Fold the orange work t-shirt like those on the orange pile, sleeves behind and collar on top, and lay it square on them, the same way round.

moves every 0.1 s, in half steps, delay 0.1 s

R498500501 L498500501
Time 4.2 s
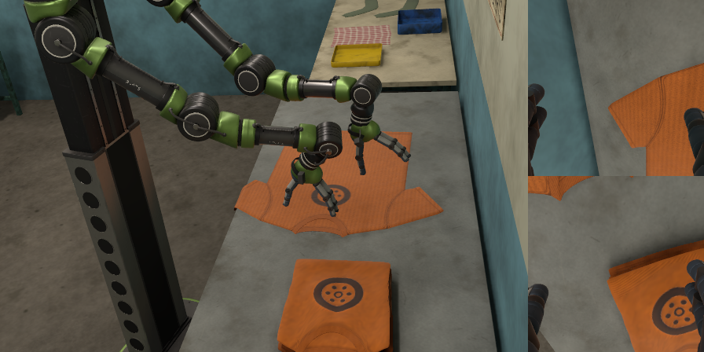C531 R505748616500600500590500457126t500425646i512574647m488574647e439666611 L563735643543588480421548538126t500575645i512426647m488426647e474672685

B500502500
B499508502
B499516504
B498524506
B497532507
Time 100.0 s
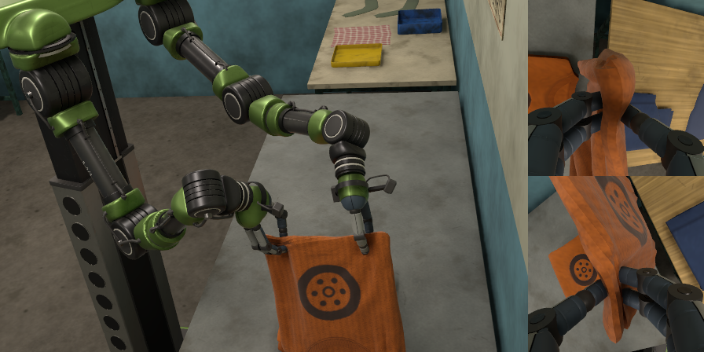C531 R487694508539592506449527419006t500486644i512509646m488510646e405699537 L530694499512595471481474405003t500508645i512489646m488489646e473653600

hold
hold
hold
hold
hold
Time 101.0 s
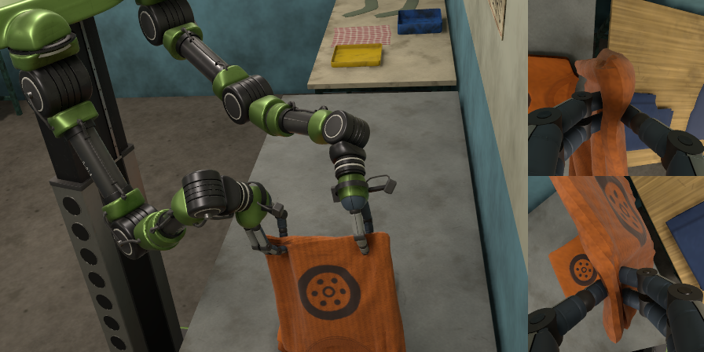C531 R487694507539592506449527419006t500486644i512509646m488510646e405699537 L530694499512595471481474405003t500508645i512489646m488489646e473653600

hold
hold
hold
hold
hold
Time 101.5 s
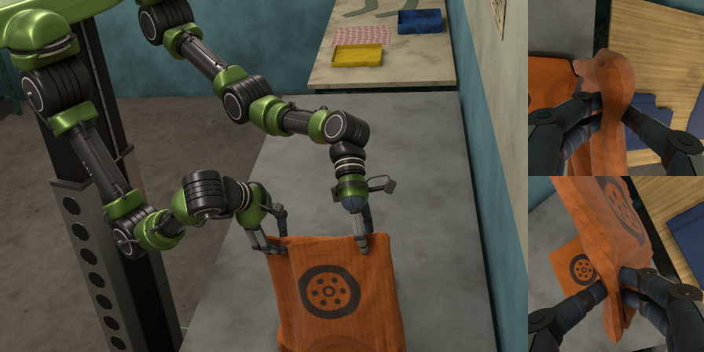C531 R487694507539592506449527419006t500486644i512509646m488510646e405699537 L530694499512595471481474405003t500508645i512489646m488489646e473653600

hold
hold
hold
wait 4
R498506505 L498506505
R497512508 L497512508
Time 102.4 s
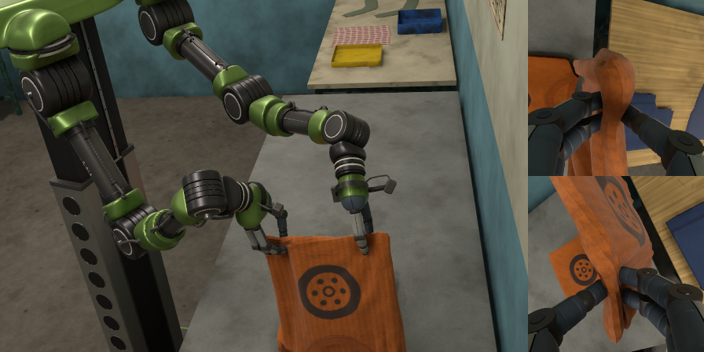C531 R487694507539592506449527419006t500486644i512509646m488510646e405699538 L530694499512595471481474405003t500508645i512489646m488489646e473653600

R494520513499498503500 L494520513
R494526517499496503500 L493526516
R494534522497496503500 L494536522
R495542526498496505500 L495542526500500500500
R498548533498494505500 L497548531
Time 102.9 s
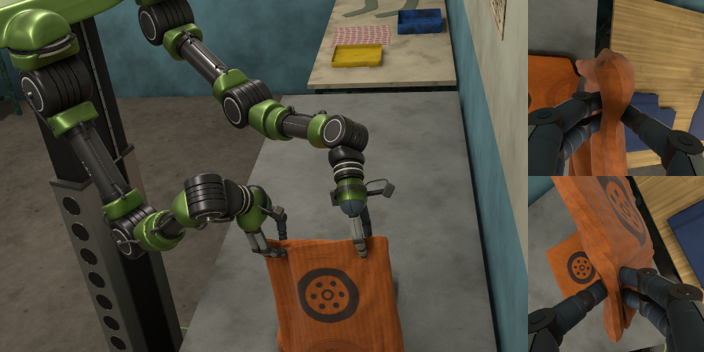C531 R486699510537592506450526418006t500486644i512509646m488510646e403701541 L529699501512595471481474405003t500508645i512489646m488489646e472659602

R500550539497492508500 L499552537501500502500
R502552544497492508500 L502554544
R504552548497492508500 L504552548
R505552552497492508500 L506550554501502502500
R507550555497492508500 L507550555
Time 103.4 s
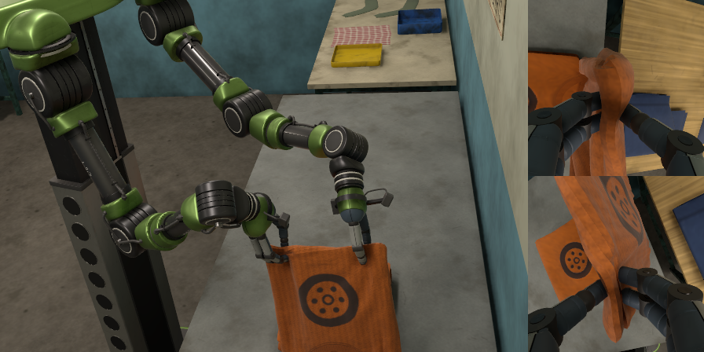C531 R487709517532594506452522415006t500486644i512509646m488510646e401704546 L530709509511595472481474405003t500508645i512489646m488489646e471668608

R509548557497492508500 L510550558
R513548560497492508500 L510548558501500502500
R513548560497490508500 L513548560
R513546560497490508500i500482491 L511548560
R513546560497490508500 L513546560499500503500
